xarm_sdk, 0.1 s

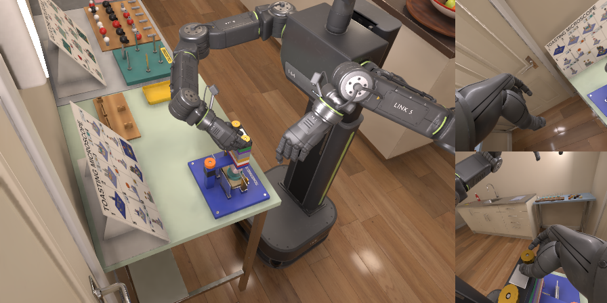R 422 69 245, -76 12 -64, 15 99 0, 20, tips 13 17 104, 13 62 106, 5 36 62, -8 34 56, -18 33 50. L 471 280 420, 0 0 -100, -100 4 0, 33, tips 13 -8 105, 12 -70 105, 5 -37 62, -9 -34 56, -18 -33 50. Base. Camera 926 606 1046, -41 -50 -76, -81 58 6
right.set_servo_cartesian([422.5, 69.3, 245.2, 179.6, -50.3, 171.4])
right.set_gripper_position(206)
right.move_thumb(12.6, 17.2, 104.2)
right.move_index(13.1, 62.3, 105.6)
right.move_middle(4.8, 36.4, 62.3)
right.move_ring(-7.9, 34.2, 55.6)
right.move_little(-18.1, 33.2, 50.1)
left.set_servo_cartesian([471.0, 280.1, 419.8, 179.9, -0.1, -92.4])
left.set_gripper_position(347)
left.move_thumb(13.0, -7.9, 104.5)
left.move_index(12.4, -70.2, 105.3)
left.move_middle(5.5, -36.7, 62.1)
left.move_ring(-8.6, -33.7, 55.7)
left.move_little(-18.2, -32.5, 49.9)
base.move(0.0, 0.0, 0.0)

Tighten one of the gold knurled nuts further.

right.set_servo_cartesian([422.8, 70.0, 241.9, 179.6, -49.8, 171.4])
right.set_gripper_position(138)
right.move_thumb(11.6, 21.2, 104.1)
right.move_index(13.1, 56.3, 105.6)
right.move_middle(5.2, 36.9, 61.7)
right.move_ring(-7.9, 34.2, 55.7)
right.move_little(-18.0, 33.0, 49.6)
left.set_servo_cartesian([471.5, 280.5, 419.4, 179.9, -0.1, -92.4])
left.set_gripper_position(344)
left.move_thumb(12.9, -8.3, 104.5)
left.move_index(12.4, -70.3, 105.3)
left.move_middle(5.5, -36.7, 62.2)
left.move_ring(-8.6, -33.7, 55.9)
left.move_little(-17.4, -32.3, 49.3)
base.move(0.0, -0.1, 0.0)
